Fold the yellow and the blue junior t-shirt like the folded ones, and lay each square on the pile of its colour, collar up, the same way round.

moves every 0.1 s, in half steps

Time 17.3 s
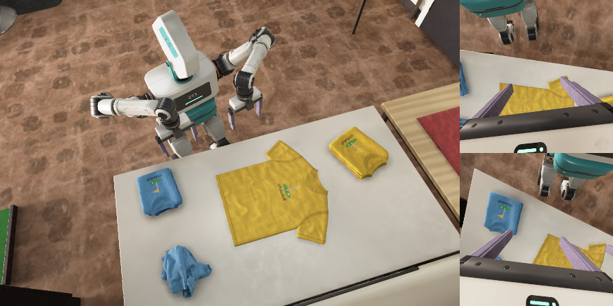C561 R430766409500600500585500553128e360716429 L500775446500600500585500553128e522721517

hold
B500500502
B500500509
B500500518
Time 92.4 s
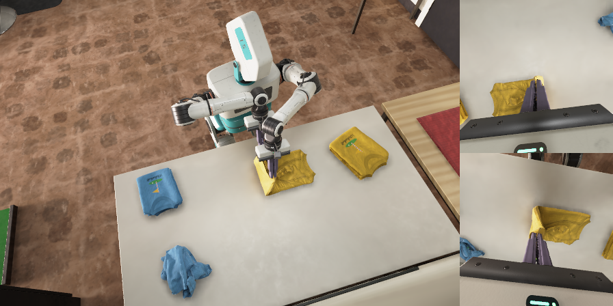C561 R517787416505594468596505528003e440722420 L527787382504596471404496473004e567735462

R492500500 L490500498 B500500502
R494500498 L492500498500502500500
R496500498 L494500498
R496500500502502500500 L494500498
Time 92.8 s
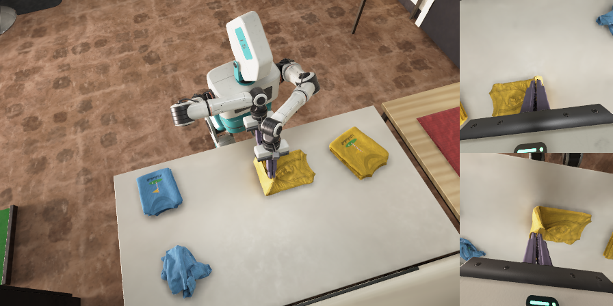C561 R516787416505594468596505527003e440722420 L525787381504596471404496474004e565735461

hold
L500500500
hold
hold
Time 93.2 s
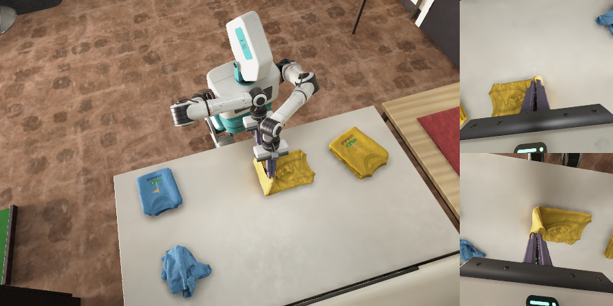C561 R515787416504595468596504526003e439722420 L525787381504596471404496474004e565735461

hold
hold
Re502508492
Re506522478
Re510534468
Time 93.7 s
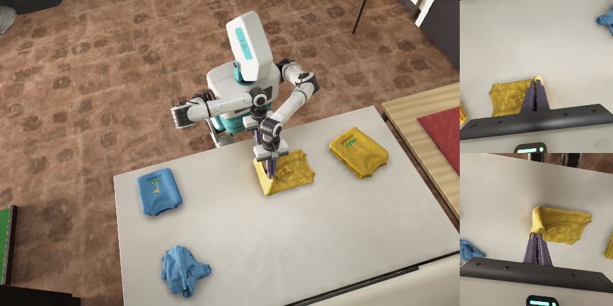C561 R515787416505595468596504526003e440724417 L525787381504596471404496474004e565735461

Re514538466
Re516536470
R504502500 L504502502
R512508504 L510508504500500502500
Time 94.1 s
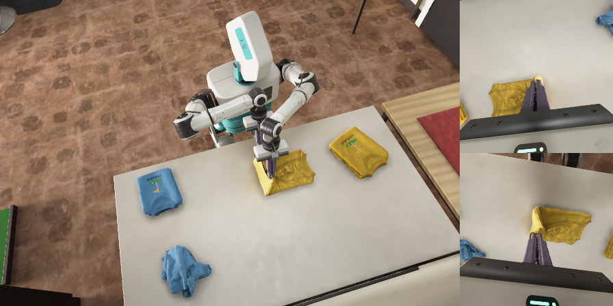C561 R516787416505595468596504526003e443731411 L525787381504596471404496474004e565735462

R522514508500500502500 L522514508500500506500
R534520510502500502500 L534520510502502510500
R542526512 L542524514502502510500
R546530514502500502500 L546528516502502512500
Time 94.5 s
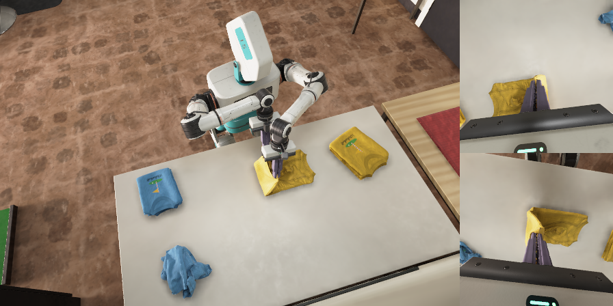C561 R522791418503595469596505526003e450731411 L532791383498596472404490475003e576736464

R548532516 L548532516502502512500
R548532516502500500500 L548534516502502512500
R546532514502500502500 L546534516500502512500
R546534514502500502500 L544532514500502512500
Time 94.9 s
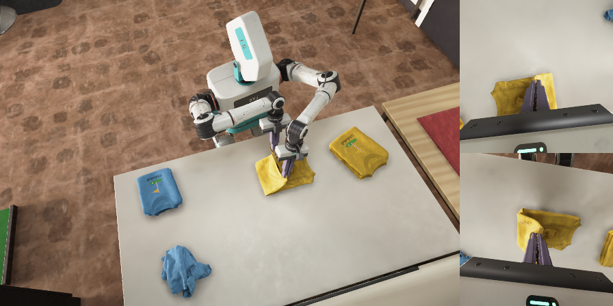C561 R533798421501596471596507526003e463734412 L542798387488595473405481476003e591741468

R546536514 L544534514502500512500
R544536514502500502500 L544536514502500510500
R544536514 L544536516502502510500
R544536514502500502500 L544538514502502510500
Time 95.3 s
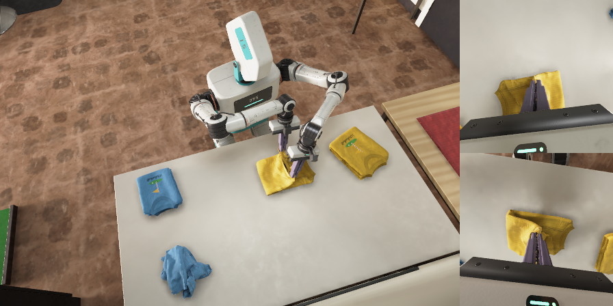C561 R543807424500596472596508526003e474737414 L552806390480594474406474476003e602748473

R542538512504500502500 L542538514502502510500
R542540512504500502500 L540540514502502510500
R540540512502500502500 L540540512502502510500
R540540514502500502500 L542540512502502510500
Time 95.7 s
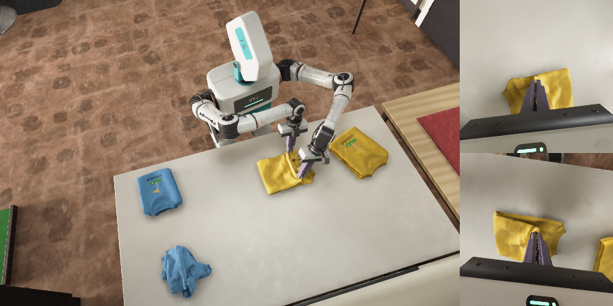C561 R552815427497597474596510526003e485743417 L562815393472593476408467477003e611755478

R540542514502500502500 L542540512502500510500
R540542512502500502500 L540540514502500510500
R534538510 L534538512500502508500
R528532510502500500500 L530534510500502506500
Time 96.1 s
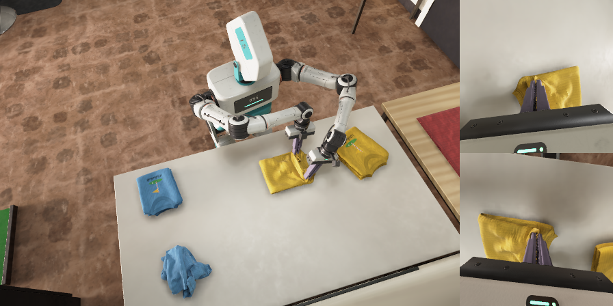C561 R561824430495597476596511526003e494749420 L570824396465591477411460478003e616763483

R520524508 L522524508500500506500
R512516504502500500500 L514514504
R506508502
L502502500
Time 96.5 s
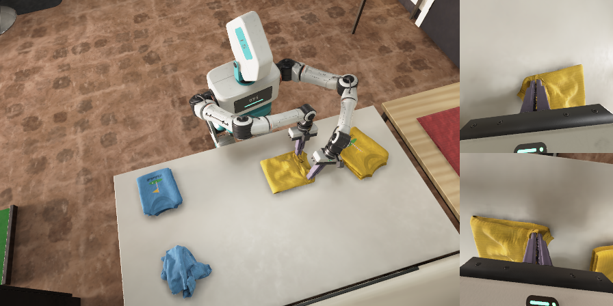C561 R564828431495597477596511526003e497752422 L574828397463590477412458478003e618766485

hold
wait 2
R504502502500500498500 L504504500
R508506504502500496500 L508508502
R510510506502500496500 L510508504
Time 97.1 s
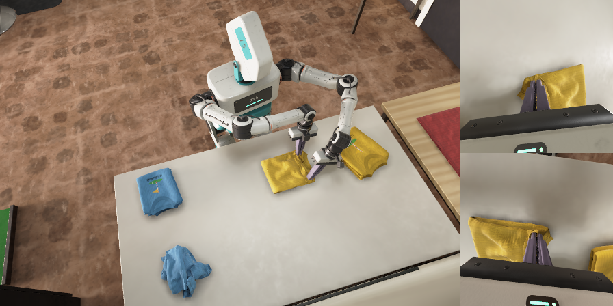C561 R565829431497597478596509526003e497753422 L575829397463590477412458478003e619766485

R510508506502500496511 L510506502500500500510
R508504504502500496500 L508504502
R506502502502500494519 L508500502500500500519
R508500504502498494500 L508496502
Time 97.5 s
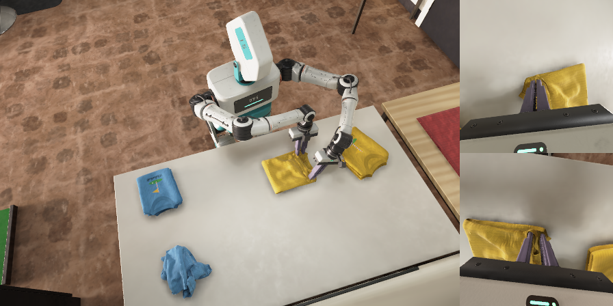C561 R567830432500598479596505526022e496753421 L577829398463590477412458478011e619767486

R512496504502498492500 L510494502500500500513
R516494504502500490500 L516494504502500496500e500490504
R520494506504500488500 L522494506502500494500e500484506
R524488506504498484500 L524490508502500492500
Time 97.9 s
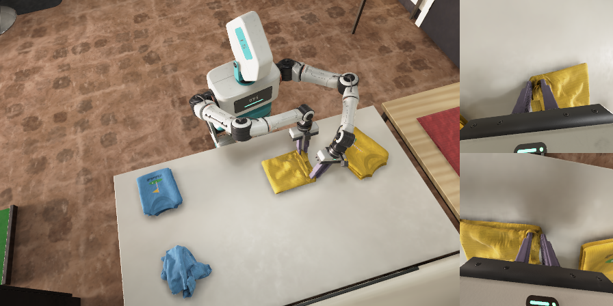C561 R570829433508598481596498527022e495753420 L580828398465591478411460478024e619765487

R524480506504498484504 L526484506504500490500
R518468506504504486500 L520470502504498490500
R512460504502510488500 L516464500504498488500
R506472504500508492500 L508474498
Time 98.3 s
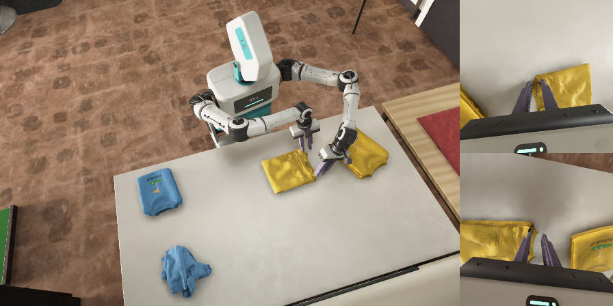C561 R574822434518597483596486524026e492751419 L585822399473594480408468476024e618760486

R500490502
hold
hold
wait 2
R496496500500504498500 L498496498
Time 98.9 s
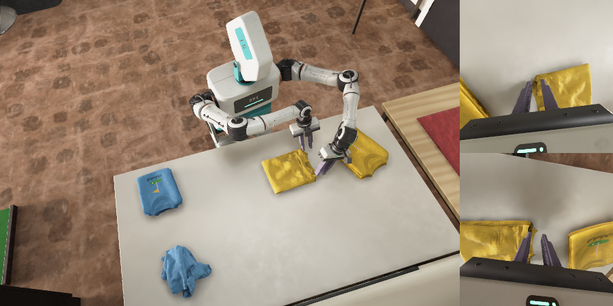C561 R574821435519597482596485523026e492750419 L585821399473594480408469476024e618760486

R488488500500510498500 L496488496502500498503
R478474500502520496500 L488474490502500494500
R468464500502530494503 L482464486502500492505
R460460498504538492500 L478460484504500492500
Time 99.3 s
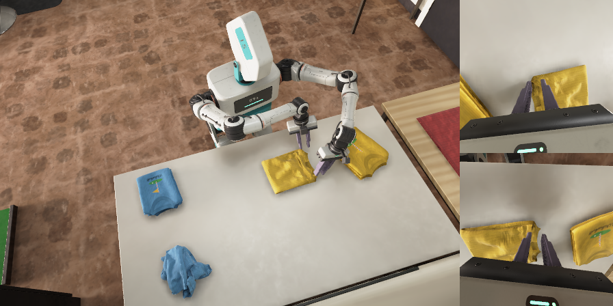C561 R570816435520596480598482509026e488746418 L583816397477596481407473475030e615756483

R454462498504542492505 L476462480504500490500
R452474496504546490500 L474472480504500490500
R452484496506550488500 L472484482504500492503
R454490494506554488500 L472492482504500494500
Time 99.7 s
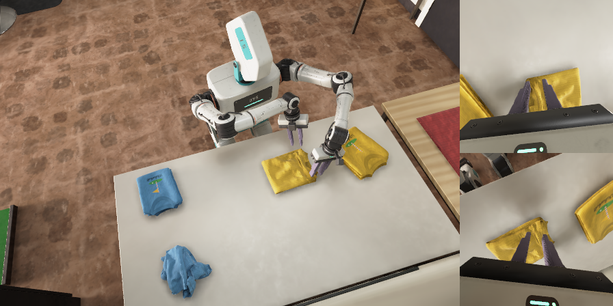C561 R559810434520595476593474474031e479739416 L577810393483597485405480475032e607752476

R452492494506556486503 L472494482502500494500
R452494494508558484500 L472494482502500496500
R450496492508558484500 L472494482502500496503
R450498492508558486500 L470496482502500494500
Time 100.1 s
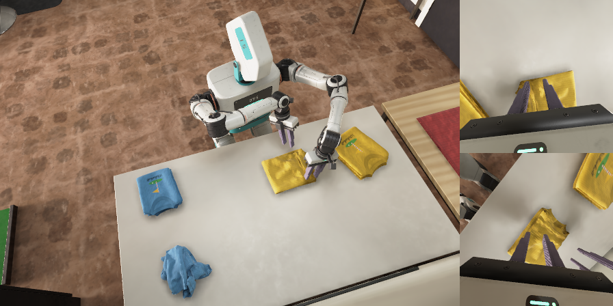C561 R549808433520594472569466436034e471735414 L570808389487598487405484474035e600750470

R452496492508558484503 L470496482502498494500
R454496492506558484500 L468498482502498496500
R454498492506558486500 L468498482502500496503
R456498492508556486500 L468498484502500494500
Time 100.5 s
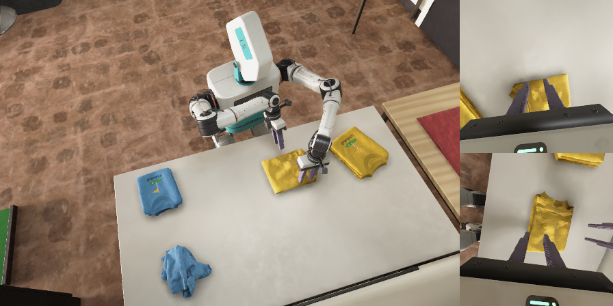C561 R538808431518593468530464412037e463731414 L563808385491599488404488473038e592749464

R460498490508556484503 L468498486502500494500
R464498490506558484500 L466500486502500494500
R466500492506558484500e478482510 L466500488
R470502492506556482500e476482510 L464502490498500496500
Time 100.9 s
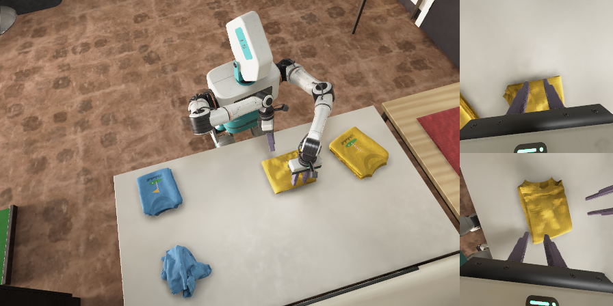C561 R530807429516592465485467407040e456728415 L556807382495599490404493473038e583749460

R474502490506556480500 L464502490498500494503
R474504488506556480500 L462504492498500494500
R476506486506554480500 L460506494498500496500
R480508486506554480500 L460508496496500496500
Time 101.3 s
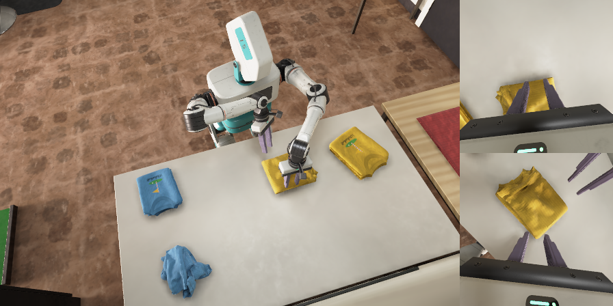C561 R524808427515592463443477421040e451726416 L547808381499599488404496473042e577749457

R480510486506554480500 L460510498496500496500
R482510484504554480500 L458510498498500496500
R484510482504554480500e492490508 L458510498498500496500
R488510484504548482500e494492508 L462512500498500496500
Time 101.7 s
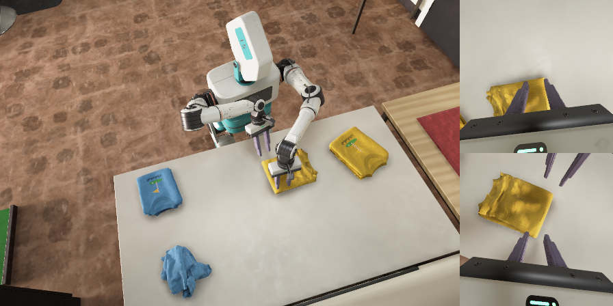C561 R520811423513591460414491451040e448725417 L538811380502599486404499473041e572749456

R492510488504540486500e498496504 L466510502
R494508490504530490500 L474508502498500498500
R498504494502518494500 L486504500
R500502498500508496500 L494502500
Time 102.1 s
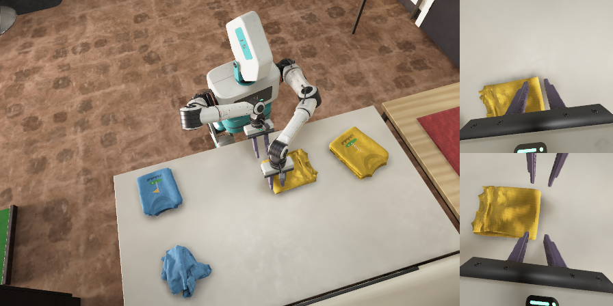C561 R518812421511591460404500472040e448724417 L532812381504599485404500473041e568749455

L498500500
hold
hold
R502504498500500500503 L502504502
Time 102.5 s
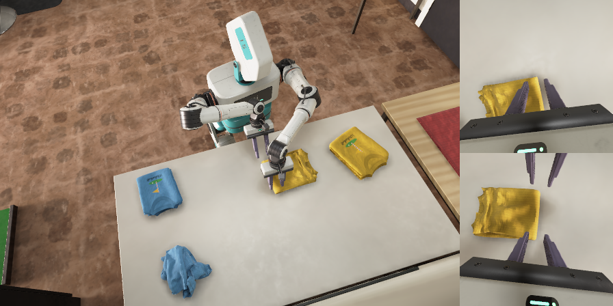C561 R518812421512591459404500473040e448724417 L532812381504599485404500473041e568749455

R506510498 L504508504500500498503
R510518496502502496500 L506516506500502496500
R514524494502504494506 L508524508500504494504
R514530492502504494500 L510530508500506494500
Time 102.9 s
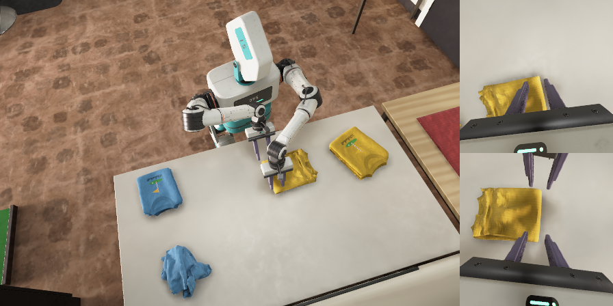C561 R521817420513591460403503475046e450726416 L534817382507599485403503475045e570749455

R514534490502502492500 L508534508500506494500
R510536488502502494500 L506538508502502494500e500504498
R506536490504502496500 L502540506502500496500
R506534492 L500536502
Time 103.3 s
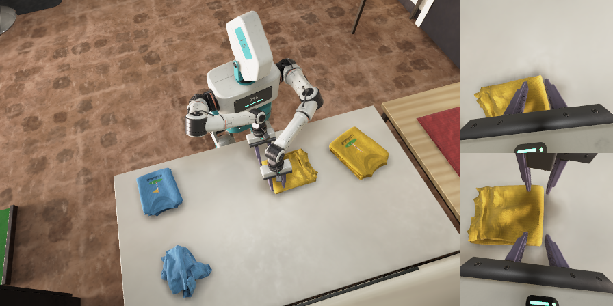C561 R523825417516591462403508477046e452730412 L535825383510598485403507477045e571751455

R504530492502498498500 L500532502500502498500
R502520494 L500522502
R500512496 L500514500
L500506500
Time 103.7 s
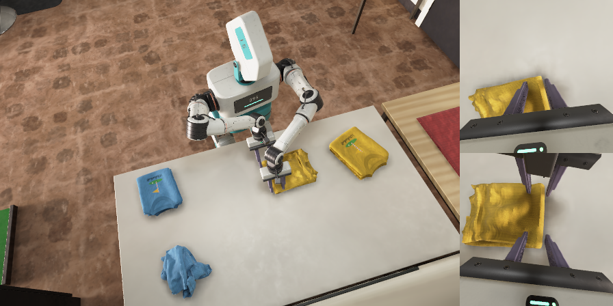C561 R523829416517591462403508476046e452733410 L535829384511598485403508478045e571753454

hold
hold
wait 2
R500502500
R502504498 L500502498
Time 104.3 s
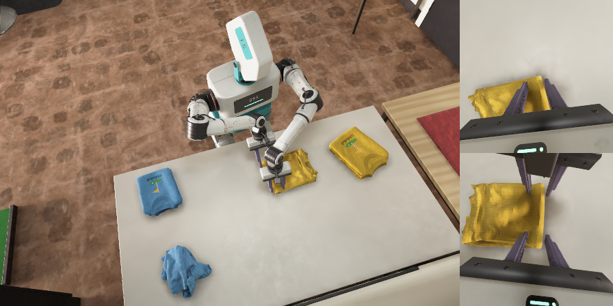C561 R523829416517591462403508476046e453733410 L535829384511598485403507478045e571753454

R502506498 L500504498
R500506498 L500504500
R500506498 L500504500
R500506498
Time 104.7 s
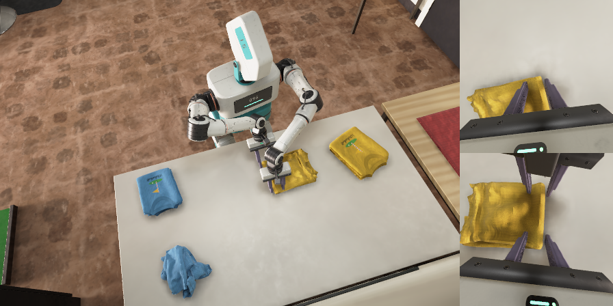C561 R524830416517591462403509476046e453734410 L535830383511598485403507478045e571753454

R502506498 L502504500
R502506498
R502506496 L502504500
R500506496 L500504498
